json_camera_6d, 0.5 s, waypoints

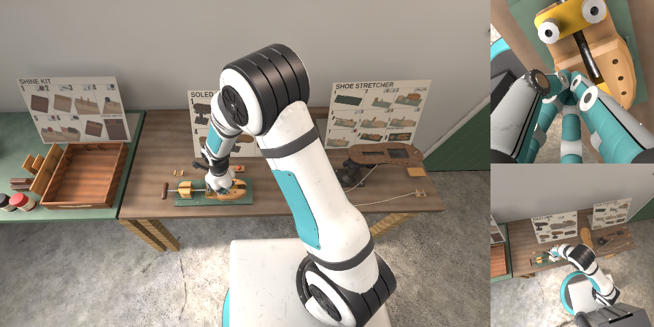R -89 101 926, 0 54 84, 98 -17 11, 5, tips 0 -13 149, 7 -4 151, 4 7 151, -7 8 152, -8 -3 151. Base. Camera 917, 0 -54 -84
{"arm": {"position": [-0.089, 0.101, 0.926], "rotation": [-0.203, -0.826, 0.525, 0.979, -0.171, 0.110], "gripper": 0.005, "thumb": [0.000, -0.013, 0.149], "index": [0.007, -0.004, 0.151], "middle": [0.004, 0.007, 0.151], "ring": [-0.007, 0.008, 0.152], "little": [-0.008, -0.003, 0.151]}, "base": [0.000, 0.000, 0.000]}

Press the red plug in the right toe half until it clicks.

{"arm": {"position": [-0.083, 0.075, 0.908], "rotation": [-0.149, -0.833, 0.532, 0.989, -0.126, 0.080], "gripper": 0.000, "thumb": [0.000, -0.013, 0.146], "index": [0.011, -0.002, 0.148], "middle": [0.001, 0.004, 0.148], "ring": [-0.006, 0.005, 0.148], "little": [-0.011, -0.002, 0.149]}, "base": [0.000, 0.000, 0.000]}
